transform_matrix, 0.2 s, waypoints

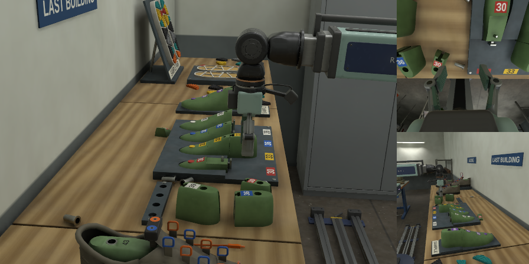R 528 -21 110, 0 -1 -100, 5 -100 1, 65. Camera 547 1041 517, 8 -94 -34, -100 -9 2
matrix: 0.999 0.053 0.001 0.528 0.053 -0.999 -0.010 -0.021 0.000 0.010 -1.000 0.110; gripper: 0.065

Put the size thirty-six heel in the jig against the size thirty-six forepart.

matrix: 0.997 0.079 -0.006 0.521 0.079 -0.997 -0.005 0.059 -0.006 0.004 -1.000 0.110
